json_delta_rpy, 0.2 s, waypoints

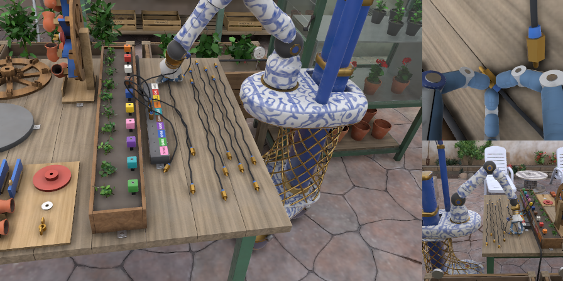R 512 -149 8, 7 -58 -81, -10 80 -59, 12, tips 0 -13 131, 12 6 132, -13 6 132. Base. Camera 677 1229 805, -21 -75 -63, -97 20 9

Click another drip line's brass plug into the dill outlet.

{"arm": {"position": {"x": 0.1, "y": 0.1, "z": 8.8}, "grip": 0.00, "thumb": {"thumb_x": 0.0, "thumb_y": 1.3, "thumb_z": 0.2}, "index": {"index_x": -7.0, "index_y": -3.0, "index_z": -4.0}, "middle": {"middle_x": 7.0, "middle_y": -2.0, "middle_z": -4.1}}, "base": {"forward": 0.2, "left": -0.1, "turn_left": 0.0}}
